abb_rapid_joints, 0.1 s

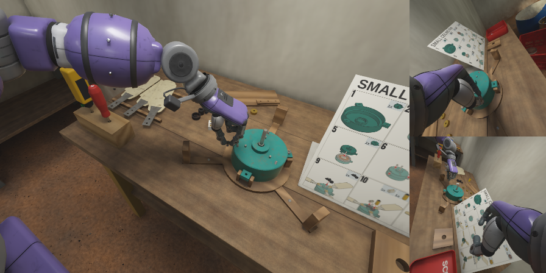R joints 101 75 -42 99 108 -89 -26, 462 -332 322, 0 0 -100, 61 79 0, 16, tips 17 25 106, 17 69 108, 6 44 74, -10 40 66. L joints 124 65 -109 113 105 -41 -28, 469 168 123, 2 -3 -100, -40 91 -4, 0, tips 15 -36 125, 16 -57 126, 7 -44 68, -10 -41 60. Torso joints 410. Base. Head 32 47. Camera 161 43 490, 58 36 -73, 53 -85 0
T_ROB_R: MoveAbsJ [101.3,74.8,-42.4,98.5,108.0,-88.7,-25.5], vmax, fine, tool0;
T_ROB_R: g_MoveTo 15.8;
T_ROB_R: Set_thumb [16.7,25.3,106.2];
T_ROB_R: Set_index [17.3,68.7,107.9];
T_ROB_R: Set_middle [6.3,43.5,74.0];
T_ROB_R: Set_ring [-9.9,40.5,66.0];
T_ROB_L: MoveAbsJ [124.1,64.9,-108.7,112.7,104.9,-40.6,-28.1], vmax, fine, tool0;
T_ROB_L: g_MoveTo 0.0;
T_ROB_L: Set_thumb [14.8,-35.9,124.6];
T_ROB_L: Set_index [15.9,-57.1,125.7];
T_ROB_L: Set_middle [6.7,-44.4,68.0];
T_ROB_L: Set_ring [-10.0,-41.1,60.0];
Set_torso [409.9];
Set_base [0.0,0.0,0.0];
Set_head [32.3,46.9];

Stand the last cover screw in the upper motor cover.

T_ROB_R: g_MoveTo 16.1;
T_ROB_R: Set_thumb [16.6,25.3,106.1];
T_ROB_R: Set_index [17.3,68.6,107.9];
T_ROB_R: Set_middle [6.3,43.1,73.6];
T_ROB_R: Set_ring [-9.9,40.5,66.1];
T_ROB_L: MoveAbsJ [122.8,60.2,-107.7,110.9,110.2,-43.5,-37.3], vmax, fine, tool0;
T_ROB_L: Set_thumb [15.4,-41.9,122.9];
T_ROB_L: Set_index [17.1,-51.0,124.2];
T_ROB_L: Set_middle [6.7,-44.3,67.1];
T_ROB_L: Set_ring [-10.0,-41.1,60.1];
Set_base [0.2,0.1,0.0];
